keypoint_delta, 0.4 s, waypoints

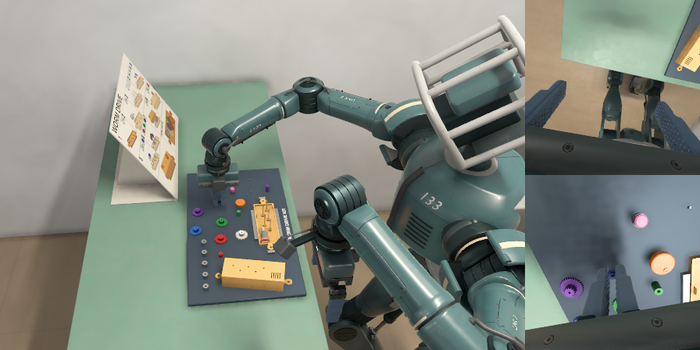R -101 1008 1032, 0 100 0, 99 0 12, 9. L 125 720 530, 0 100 0, -11 0 99, 110. Base. Camera 1047, 1 66 75, 100 -2 0

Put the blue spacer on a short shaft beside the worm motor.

R541447475512499502494499500 L500500500 B500500500
